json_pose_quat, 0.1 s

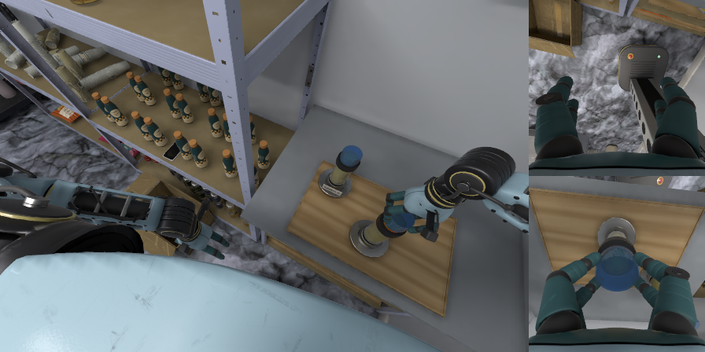R 393 -251 212, 0 0 -100, 11 99 0, 40, tips 20 -27 130, 19 29 131, -19 29 131, -19 -28 131. L 199 238 82, 0 0 -100, 0 -100 0, 112, tips 19 66 131, 19 -66 131, -19 -66 131, -19 66 131. Base. Camera 116 21 728, 48 16 -86, 31 -95 0
{"right": {"position": [0.393, -0.251, 0.212], "rotation": [0.002, 0.055, 0.998, 0.002], "gripper": 0.040, "thumb": [0.020, -0.027, 0.130], "index": [0.019, 0.029, 0.131], "middle": [-0.019, 0.029, 0.131], "ring": [-0.019, -0.028, 0.131]}, "left": {"position": [0.199, 0.238, 0.082], "rotation": [0.001, 1.000, 0.000, -0.001], "gripper": 0.112, "thumb": [0.019, 0.066, 0.131], "index": [0.019, -0.066, 0.131], "middle": [-0.019, -0.066, 0.131], "ring": [-0.019, 0.066, 0.131]}, "base": [0.000, 0.000, 0.000]}

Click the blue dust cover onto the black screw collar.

{"right": {"position": [0.393, -0.251, 0.210], "rotation": [0.003, 0.055, 0.998, 0.002], "gripper": 0.025, "thumb": [0.019, 0.000, 0.120], "index": [0.019, -0.013, 0.109], "middle": [-0.019, -0.014, 0.109], "ring": [-0.019, 0.013, 0.109]}}
